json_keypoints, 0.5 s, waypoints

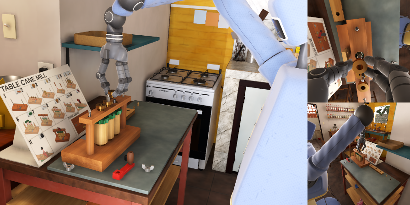R 667 120 234, -3 6 -100, -100 0 3, 23, tips 0 -23 176, 15 21 177, -15 24 178. Base. Camera -29 1018 573, 47 -82 -32, -85 -52 6
{"arm": {"points": [670.9, 113.2, 353.4, 689.1, 119.9, 233.0, 645.8, 119.8, 234.2], "thumb": [0.0, -23.4, 175.8], "index": [15.2, 21.2, 177.0], "middle": [-15.2, 23.6, 177.7]}, "base": [0.0, 0.0, 0.000]}

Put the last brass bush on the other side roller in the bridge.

{"arm": {"points": [673.3, 98.1, 342.3, 681.1, 107.6, 222.1, 652.9, 107.5, 223.5], "thumb": [0.0, -0.4, 166.6], "index": [15.2, 5.7, 171.6], "middle": [-15.2, 2.2, 169.4]}}
